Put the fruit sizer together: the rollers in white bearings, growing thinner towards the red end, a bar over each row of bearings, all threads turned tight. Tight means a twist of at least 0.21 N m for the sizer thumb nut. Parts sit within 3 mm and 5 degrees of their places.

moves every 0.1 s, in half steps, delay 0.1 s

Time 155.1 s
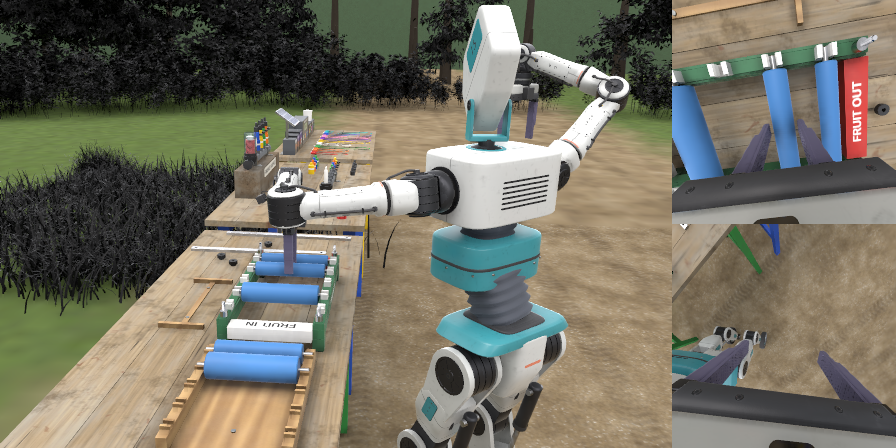C517 R645578739500600500583500556128e698537693 L468660658500600500509500600049e472593582

L494446438
L491478410
L489496396
L489500394
L491500396
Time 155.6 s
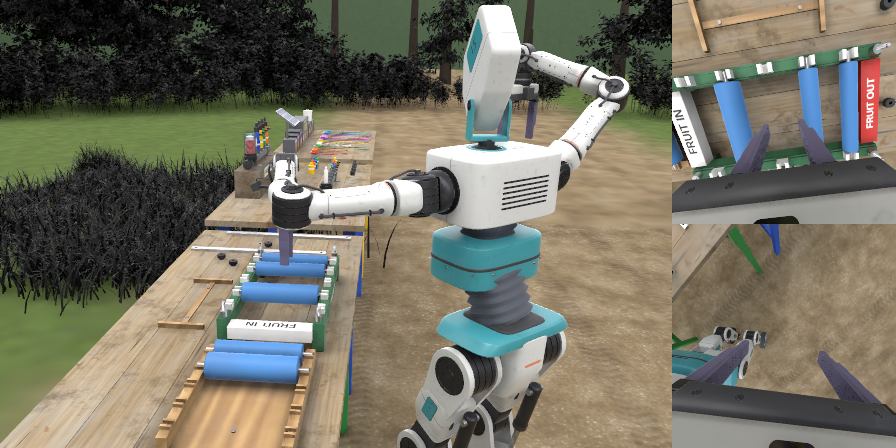C517 R645578739500600500583500556128e698537693 L467648642500600501509499600053e477589564

L491500396
L489500394
L489500396
L491500396e566494434
L489502396
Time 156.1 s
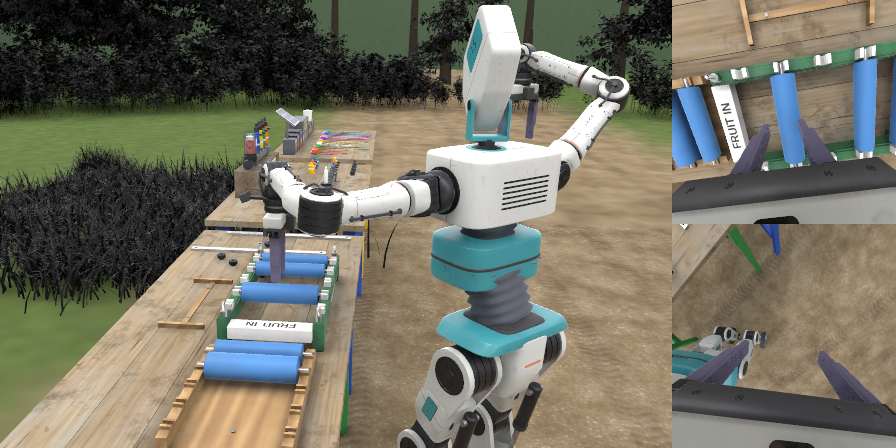C517 R645578739500600500583500556128e698537693 L463648612500600501509499600053e494584540

L489502396
L489500394
L489502394
L489506396
L491514400e551504476
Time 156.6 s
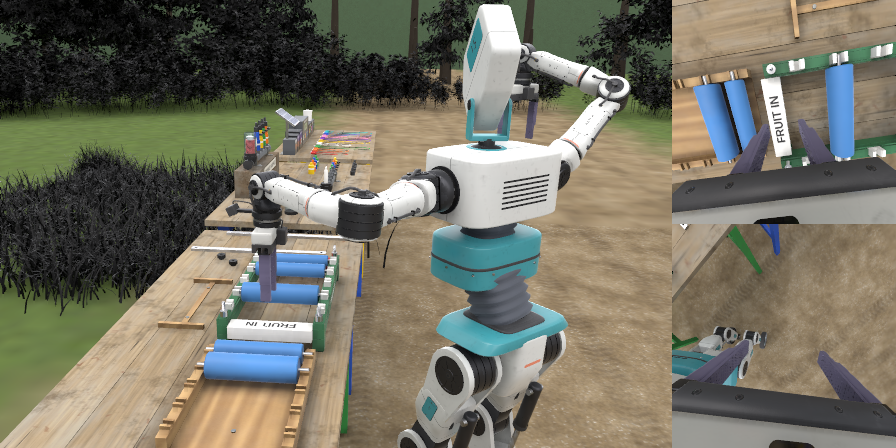C517 R645578739500600500583500556128e699537693 L460649580500600501509499600053e513582526

L491524408
L492536428
L494542450
L497538472
L500528488
